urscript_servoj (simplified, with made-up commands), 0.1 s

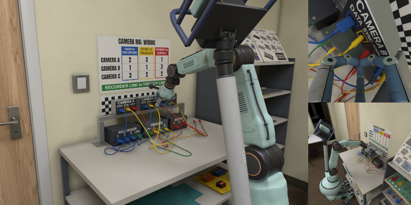R joints 4 1 93 2 36 59, 588 -41 1022, 60 -4 -80, 34 -89 30, 2, tips 0 -9 133, 7 4 130, -7 6 134. Torso joints 91. Base. Camera -403 773 1296, 77 -61 -20, -62 -79 0
servoj([0.0774, 0.0201, 1.6218, 0.0284, 0.6368, 1.0348])
rq_move(251)
set_thumb([0.000, -0.009, 0.133])
set_index([0.007, 0.004, 0.130])
set_middle([-0.007, 0.006, 0.134])
set_torso([0.091])
set_base([0.000, 0.000, 0.0000])

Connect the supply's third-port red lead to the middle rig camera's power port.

servoj([0.0805, 0.0279, 1.6161, 0.0321, 0.6339, 1.0299])
rq_move(255)
set_thumb([0.000, -0.005, 0.130])
set_middle([-0.002, 0.001, 0.129])
set_base([0.000, 0.000, -0.0001])
